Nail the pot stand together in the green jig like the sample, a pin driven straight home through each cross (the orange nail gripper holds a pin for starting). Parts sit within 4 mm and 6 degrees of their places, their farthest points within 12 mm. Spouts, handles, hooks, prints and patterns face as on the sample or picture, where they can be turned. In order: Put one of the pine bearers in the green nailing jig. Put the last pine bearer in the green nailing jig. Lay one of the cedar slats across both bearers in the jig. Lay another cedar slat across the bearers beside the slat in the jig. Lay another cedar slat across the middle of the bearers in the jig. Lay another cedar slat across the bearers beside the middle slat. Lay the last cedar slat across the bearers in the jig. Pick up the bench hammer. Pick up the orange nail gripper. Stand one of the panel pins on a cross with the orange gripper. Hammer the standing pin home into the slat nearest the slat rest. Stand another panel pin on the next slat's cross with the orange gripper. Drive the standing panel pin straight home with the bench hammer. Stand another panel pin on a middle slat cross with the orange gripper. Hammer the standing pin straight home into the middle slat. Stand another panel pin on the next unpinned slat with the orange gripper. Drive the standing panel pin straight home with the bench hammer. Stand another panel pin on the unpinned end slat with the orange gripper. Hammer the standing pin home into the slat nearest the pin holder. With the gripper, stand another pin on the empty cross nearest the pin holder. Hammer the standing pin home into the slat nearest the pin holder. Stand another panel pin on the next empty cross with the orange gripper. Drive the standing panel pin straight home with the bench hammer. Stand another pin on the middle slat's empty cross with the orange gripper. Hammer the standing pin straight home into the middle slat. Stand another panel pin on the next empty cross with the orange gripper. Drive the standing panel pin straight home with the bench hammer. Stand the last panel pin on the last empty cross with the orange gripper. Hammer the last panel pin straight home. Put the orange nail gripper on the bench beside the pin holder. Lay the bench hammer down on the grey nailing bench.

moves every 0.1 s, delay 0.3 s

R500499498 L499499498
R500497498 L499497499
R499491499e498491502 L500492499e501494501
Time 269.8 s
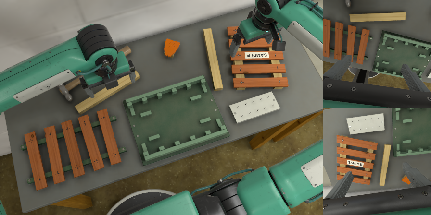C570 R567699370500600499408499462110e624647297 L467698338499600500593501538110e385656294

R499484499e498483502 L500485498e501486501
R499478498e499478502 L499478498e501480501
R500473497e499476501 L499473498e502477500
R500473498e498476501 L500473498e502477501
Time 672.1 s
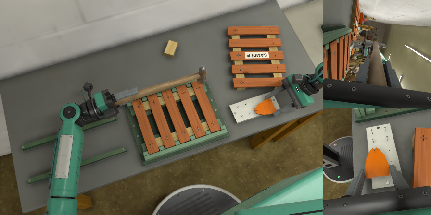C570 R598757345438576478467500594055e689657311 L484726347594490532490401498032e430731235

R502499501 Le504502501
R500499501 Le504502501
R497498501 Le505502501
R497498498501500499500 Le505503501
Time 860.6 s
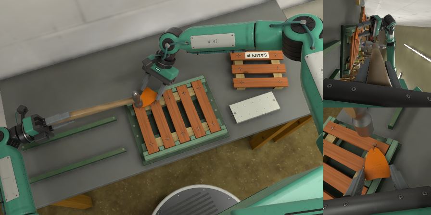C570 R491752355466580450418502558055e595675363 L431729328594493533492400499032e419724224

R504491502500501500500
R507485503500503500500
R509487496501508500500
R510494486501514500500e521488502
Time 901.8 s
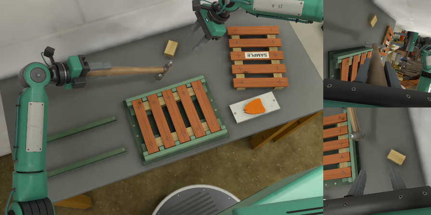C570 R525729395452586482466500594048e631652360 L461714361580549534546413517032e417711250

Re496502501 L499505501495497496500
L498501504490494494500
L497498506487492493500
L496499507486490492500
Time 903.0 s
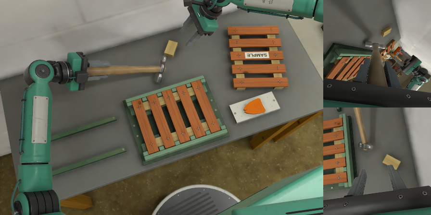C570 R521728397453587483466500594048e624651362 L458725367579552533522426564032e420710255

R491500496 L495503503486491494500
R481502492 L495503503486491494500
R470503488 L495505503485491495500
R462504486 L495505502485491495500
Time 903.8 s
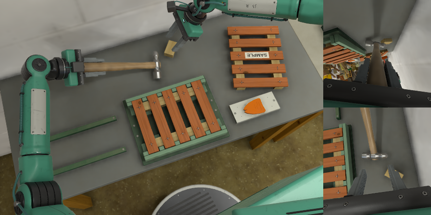C570 R507730392453587483466500594048e615652364 L454729371579553531490461592032e421707261

R458505484e457503500 L497506499486491496500
R462504485 L497505499487492496500
R470503488 L498504499489494497500e501495507
R480500493 L499501499492496498500
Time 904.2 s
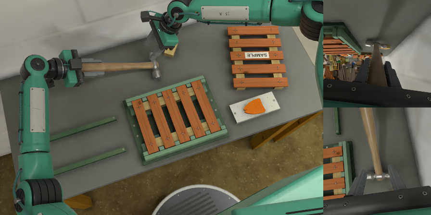C570 R486733385453587483466500594048e595654365 L451733372579554530473487595032e422706263

R491500496 L500500498
R498500497 L500500498499499500500
hold
hold
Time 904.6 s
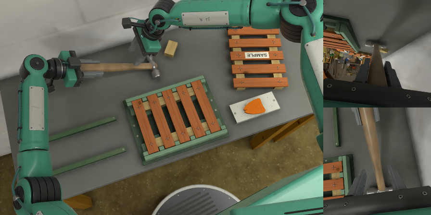C570 R476735382453587483466500594048e587654364 L450734372579554529466500594032e422705264

hold
hold
R502499499
hold
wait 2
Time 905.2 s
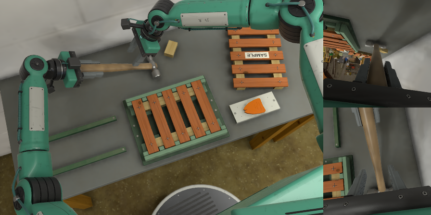C570 R476735381453587483466500594048e586655364 L450735372579554529466500594032e422705263

R495507497
R489515494500499500500
R486521492 L501499499499500501500
R486521493500499500500
R489519494
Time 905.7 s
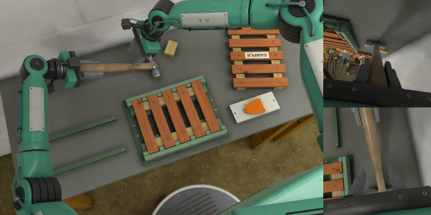C570 R475737381453587483466500594048e583657364 L450734372579554529466500594032e422705263

R491515495
R496509497
hold
hold
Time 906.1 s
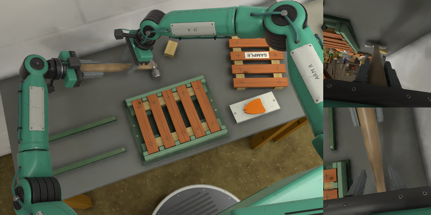C570 R469745378454587482464501593048e578662362 L450735372579555528466500594032e422705263

R501499499500500500460
R501499500500500500460
R501499499500500500460
hold
hold
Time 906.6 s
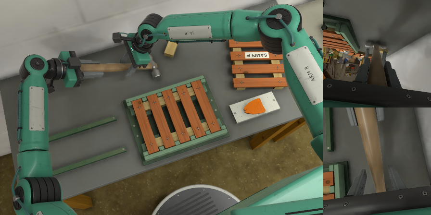C570 R468748378454587482464500593048e576664362 L450734372579555529466500594032e422705263

R501498499500500500460
R501499499500500500475
hold
hold
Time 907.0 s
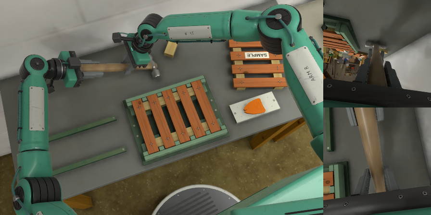C570 R468748378454587482464500593025e576664362 L450735372579555528466500594032e422705263

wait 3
L501499499500500500524
hold
hold
R501498499
hold
hold
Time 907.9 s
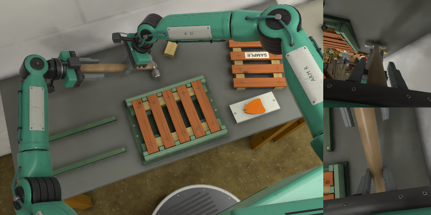C570 R468748378454587482464500593025e576664362 L450735372579555528466500594056e422705263

L497496497
L489490494
L479483491
L471478488
L466474487
L463472486
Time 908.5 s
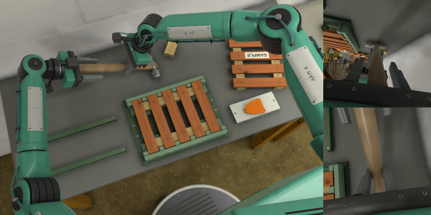C570 R468748378454587482464500593025e576664362 L448733371579555528466500594056e421704263

R499504498 L468471481
R495514497 L476471474
R493524496 L485472469
R494528496 L493473466e482496472
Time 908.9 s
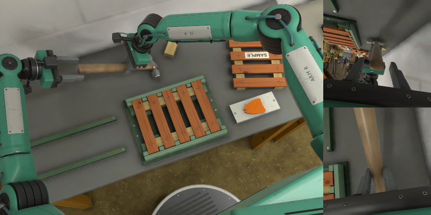C570 R468748378454587482464500593025e576664362 L434723366579555528466500594056e415699260

R497526497 L498476469e485496474
R499519499 L501481475
R501509500 L502488485
R502503500
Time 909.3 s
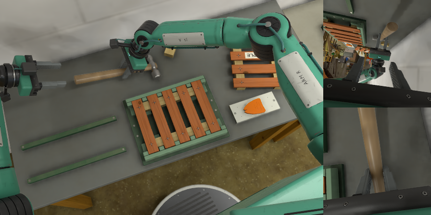C570 R464758377454587482464501593026e571673359 L426710352578555529466500594056e405696245

R502500500501500501527
hold
hold
L502498499
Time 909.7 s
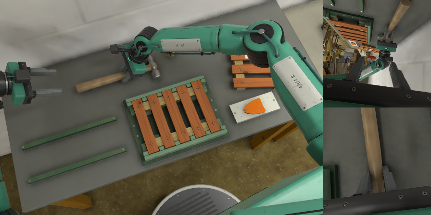C570 R464763377454587482464501593025e570675358 L425707347579555528466500594056e404696242

R504493500
R509483502
R516472505
R521462507
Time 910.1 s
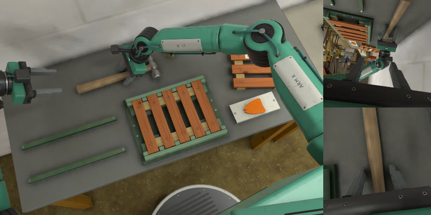C570 R464762377453587482464500593052e571674359 L426706347579555528466500594056e404696242

R524457508
R525455508
R522461507e521475505
R517469506
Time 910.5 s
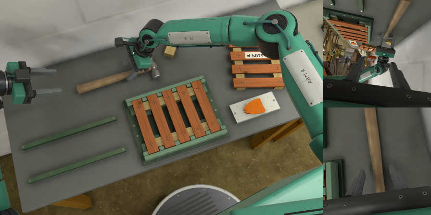C570 R471750379453587483464499593052e581664363 L426706347579555528466500594056e404696242

R510482503
hold
R501498499
hold
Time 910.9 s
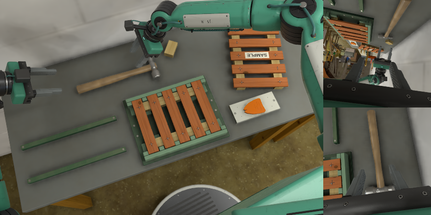C570 R479736382453587483464499593052e588656364 L426706347579555528466500594056e404695242

hold
hold
hold
L502499499
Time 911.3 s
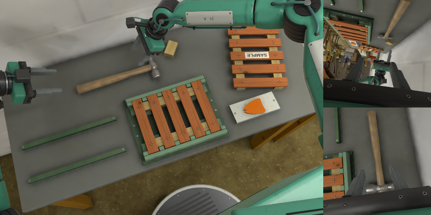C570 R479735382453587482464500593052e589655364 L426707347579555528466501594056e404695242

hold
hold
hold
hold
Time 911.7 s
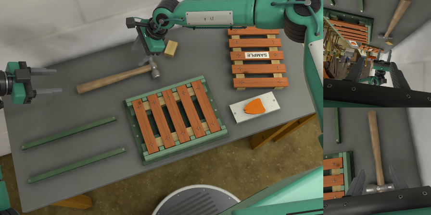C570 R479734382453587482464500593052e589655364 L426706347579555528466500594056e404695242

hold
hold
hold
hold
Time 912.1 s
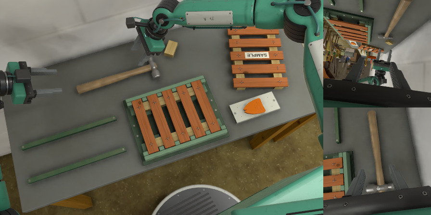C570 R479734382453587482464500593052e589655364 L426706347579555528466500594056e404695242

done
